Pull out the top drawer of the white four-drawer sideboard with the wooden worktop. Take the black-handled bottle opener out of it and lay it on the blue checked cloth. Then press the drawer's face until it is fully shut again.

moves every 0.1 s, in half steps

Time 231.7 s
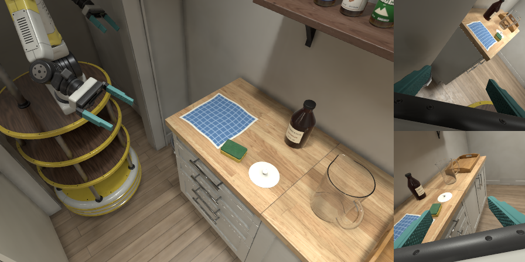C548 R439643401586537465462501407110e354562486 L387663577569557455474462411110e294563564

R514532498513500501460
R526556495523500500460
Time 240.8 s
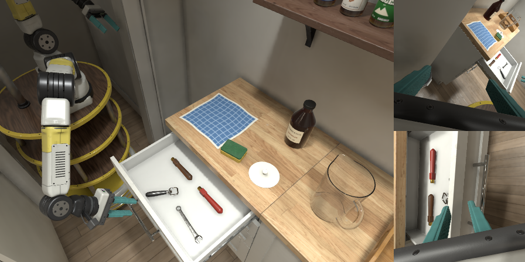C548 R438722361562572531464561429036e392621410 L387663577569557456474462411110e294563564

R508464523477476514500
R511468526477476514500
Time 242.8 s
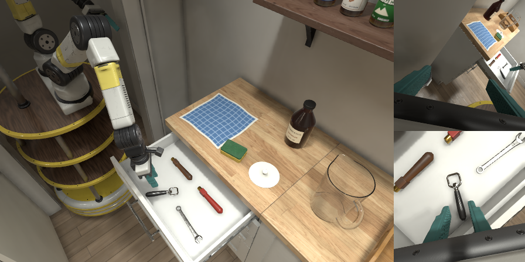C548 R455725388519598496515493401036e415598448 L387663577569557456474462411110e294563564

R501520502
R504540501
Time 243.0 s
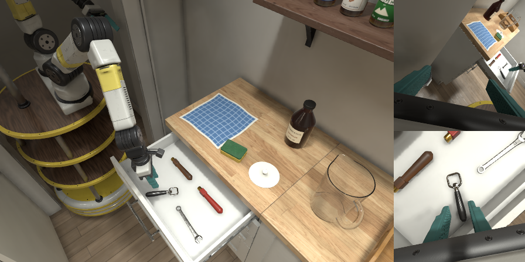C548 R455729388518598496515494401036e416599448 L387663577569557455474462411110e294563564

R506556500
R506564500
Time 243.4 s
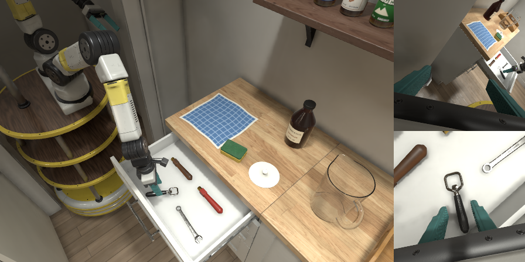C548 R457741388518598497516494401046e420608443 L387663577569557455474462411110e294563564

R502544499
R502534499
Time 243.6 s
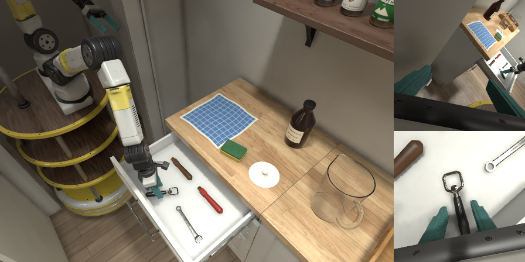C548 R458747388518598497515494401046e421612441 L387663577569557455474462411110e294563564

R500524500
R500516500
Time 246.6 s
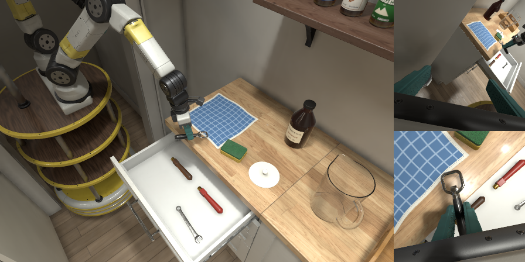C548 R492704431518598496515493401018e422592482 L387663577569557456474462411110e294563564

R565498582499500498500
R563498581
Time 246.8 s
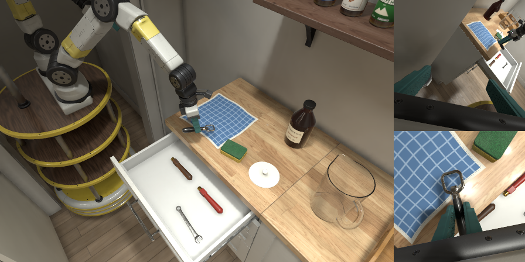C548 R500704440518598496515493401018e425594487 L387663577569557456474462411110e294563564

R560498577
R556498570
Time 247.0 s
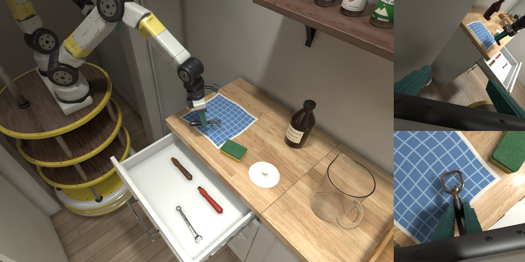C548 R507704449518598495515493401018e427597492 L387663577569557456474462411110e294563564

R550500563
R544504557
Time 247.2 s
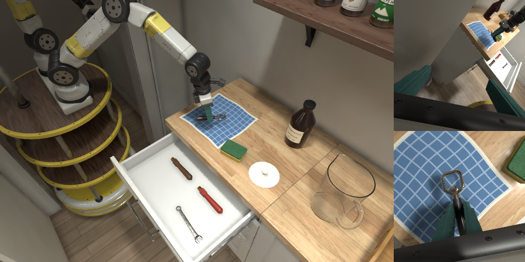C548 R513705456518598495515493401018e430600496 L387663577569557456474462411110e294563564

R535512549
R529520538
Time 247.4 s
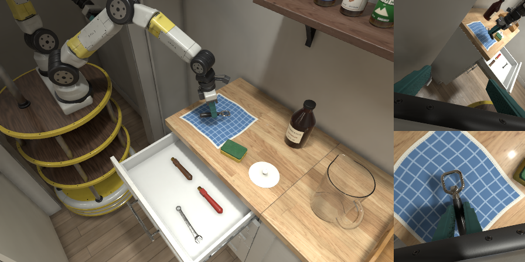C548 R517706462518598496515493401018e432603498 L387663577569557456474462411110e294563564

R519526526
R510530516
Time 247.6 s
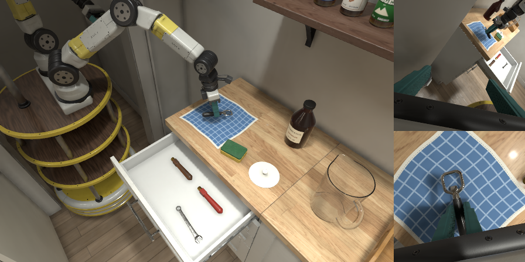C548 R520709465518598496515493401018e434606500 L387663577569557456474462411110e294563564

R504524509
R499518502
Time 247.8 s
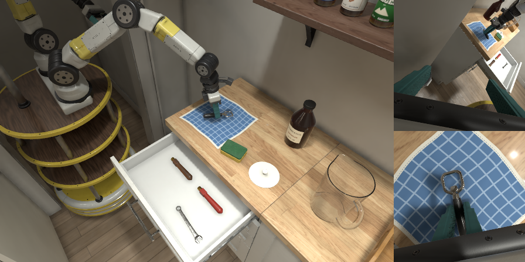C548 R521713466518598496515493401018e435608500 L387663577569557455474462411110e294563564

R498510499
R498504499
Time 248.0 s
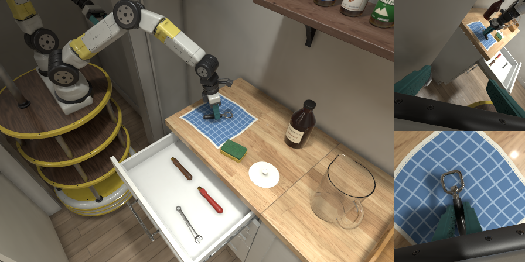C548 R521714466518598496515493401018e435608500 L387663577569557455474462411110e294563564

hold
hold
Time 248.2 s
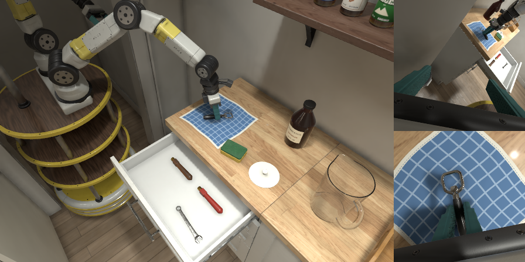C548 R521714466518598496515493401018e435608500 L387663577569557455474462411110e294563564

hold
R498496501500500500522
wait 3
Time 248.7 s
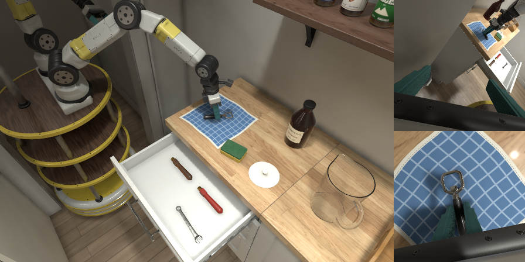C548 R521714466518598496515493401026e436608500 L387663577569557455474462411110e294563564

hold
hold
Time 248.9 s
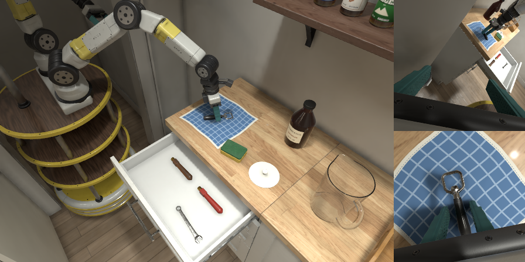C548 R521714466518598496515493401040e435608500 L387663577569557455474462411110e294563564

R496486499
R494466500
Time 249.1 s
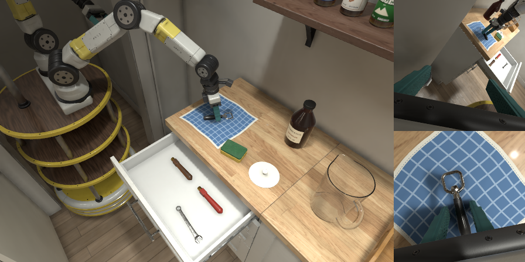C548 R521713466518598496515493401040e435608500 L387663577569557455474462411110e294563564

R481448492
R463436479501498498500e462446483
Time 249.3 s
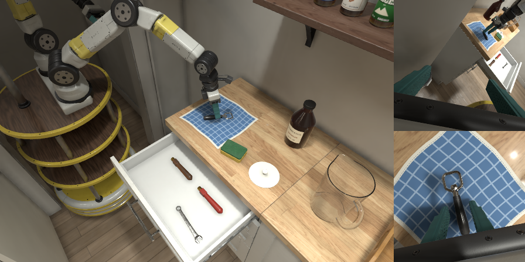C548 R519708466518598496515493401040e433604500 L387663577569557455474462411110e294563564

R442446461503494495500
R426476447504492493500
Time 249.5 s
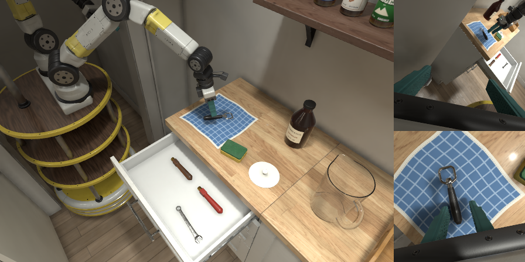C548 R513702461520598497517494402040e427597496 L387663577569557455474462411110e294563564

R420502440504490493500
R420510440504490493500
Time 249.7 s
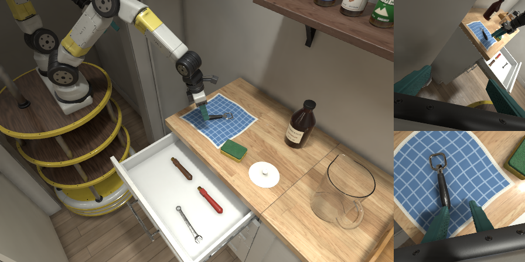C548 R505702455524597500521495402040e422591491 L387663577569557455474462411110e294563564

R420510438506490492500
R418512439506490492500
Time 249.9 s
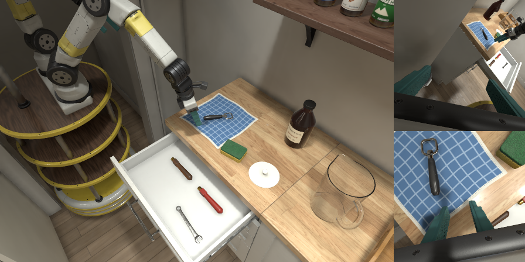C548 R496703448527596503524496403040e417586484 L387663577569557455474462411110e294563564

R418512439504492493500
R418510441504492493500
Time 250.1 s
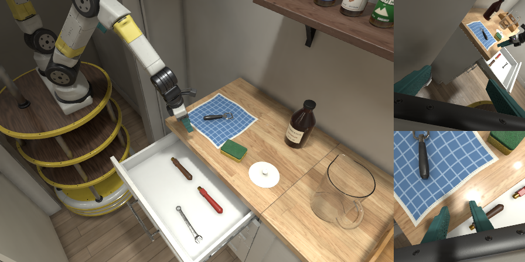C548 R487705441529595505527497404040e412584477 L387663577569557455474462411110e294563564

R418510441506490492500
R418512439506490492500
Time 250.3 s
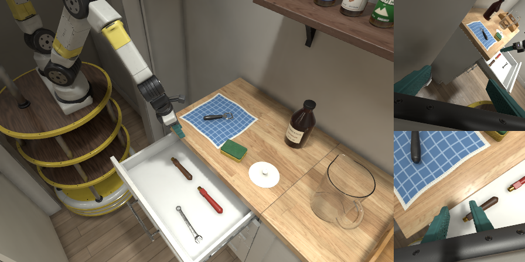C548 R478706434532594508531498405040e407582470 L387663577569557455474462411110e294563564

R418512439504490493500
R418510441504490493500
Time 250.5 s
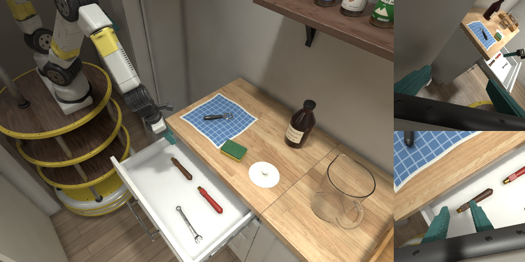C548 R471708429534593511533499406040e404581464 L387663577569557455474462411110e294563564

R420510440504490493500
R418512439506490492500
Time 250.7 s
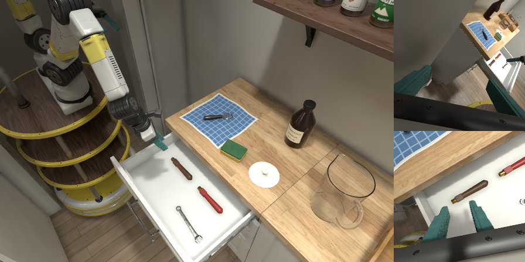C548 R462709422536592513537499407040e401581458 L387663577569557455474462411110e294563564

R418512439506490492500
R418512439504490493500
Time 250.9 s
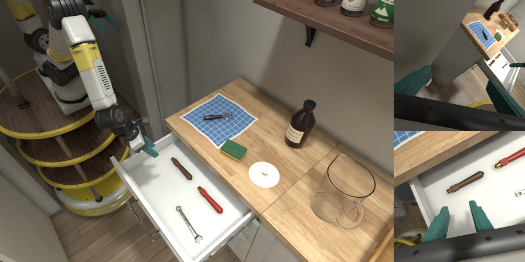C548 R451711413539590518541500409040e399583452 L387663577569557455474462411110e294563564

R418510441504492491500
R418512441504492491500
